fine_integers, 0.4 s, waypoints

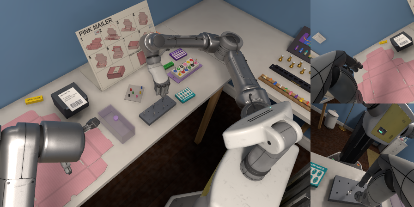R 501 -269 81, -5 3 -100, -85 52 6, 4, tips 16 36 134, 17 65 136, 7 47 80, -11 44 71. L 509 282 334, 0 0 -100, -100 0 0, 104, tips 9 10 133, 25 -112 135, 6 -113 135, -11 -113 131. Camera 143 417 977, 30 -54 -78, -82 -56 7
50125,-26880,8130,15279,-27079,-868,412,1618,3608,13400,1725,6542,13567,702,4737,7997,-1068,4364,7124,50914,28168,33429,22215,-22207,-32,10370,877,993,13309,2491,-11245,13485,649,-11258,13531,-1138,-11322,13130

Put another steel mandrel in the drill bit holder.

49351,-27694,4828,15511,-27432,-1246,427,1567,3605,13398,1728,6483,13565,660,4740,7976,-1069,4365,7076,50930,28175,33421,22224,-22211,-17,10370,877,993,13309,2492,-11245,13485,649,-11258,13531,-1139,-11322,13130
